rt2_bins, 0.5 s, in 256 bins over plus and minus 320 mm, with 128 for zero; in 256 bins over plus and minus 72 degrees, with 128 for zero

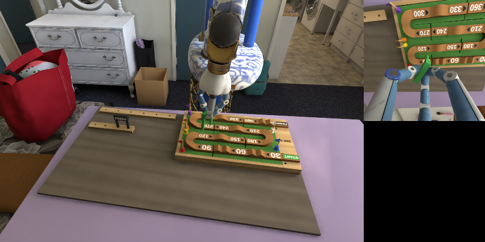R 477 -47 175, -3 -5 -100, 62 78 -6, 8, tips 0 -18 147, 7 6 145, -7 6 145. Base. Camera 1018 -97 594, -76 -5 -65, -7 100 0

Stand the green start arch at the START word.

0 138 181 128 127 129 159 255 128 128 128 128 128 128 128 128 128 128 128 128
